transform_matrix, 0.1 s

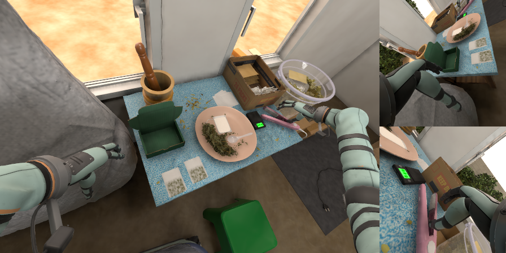R 594 -610 40, 30 7 -95, 87 40 30, 56, tips 13 6 105, 20 73 105, 5 75 105. L 458 77 161, -4 0 -100, -77 64 3, 81, tips 13 10 103, 18 -89 104, 3 -89 105. Base. Head -17 30. Camera 342 -28 534, 46 -26 -85, -25 -96 15
right matrix: -0.401 0.866 0.299 0.594 0.914 0.401 0.066 -0.610 -0.063 0.299 -0.952 0.040; gripper: 0.056; thumb: 0.013 0.006 0.105; index: 0.020 0.073 0.105; middle: 0.005 0.075 0.105
left matrix: -0.642 -0.766 -0.039 0.458 -0.767 0.642 0.003 0.077 0.023 0.032 -0.999 0.161; gripper: 0.081; thumb: 0.013 0.010 0.103; index: 0.018 -0.089 0.104; middle: 0.003 -0.089 0.105
base: 0.000 0.000 0.000
head: -0.301 0.519

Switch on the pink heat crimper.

right matrix: -0.417 0.859 0.297 0.594 0.907 0.416 0.072 -0.609 -0.062 0.299 -0.952 0.029; gripper: 0.049; thumb: 0.013 0.007 0.105; index: 0.020 0.071 0.106; middle: 0.005 0.073 0.105
left matrix: -0.642 -0.766 -0.041 0.458 -0.767 0.642 0.003 0.077 0.024 0.033 -0.999 0.161
